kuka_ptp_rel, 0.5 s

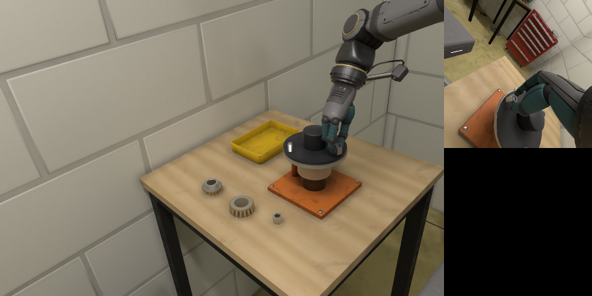R joints -19 10 -32 108 41 79 -120, 399 39 129, 0 -1 -100, -7 100 -1, 6, tips 14 26 104, 13 51 105, 5 38 53. Torso joints 450. Base. Camera 67 561 504, 69 -52 -51, -65 -75 -12

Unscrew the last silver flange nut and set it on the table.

PTP_REL {A1 0.75, A2 10.50, A3 7.62, A4 -14.91, A5 -14.75, A6 16.61, A7 -27.78}
GRIP(0.0)
SET_thumb({thumb_x -0.5, thumb_y 4.4, thumb_z -1.8})
SET_index({index_x 0.6, index_y -5.0, index_z -2.2})
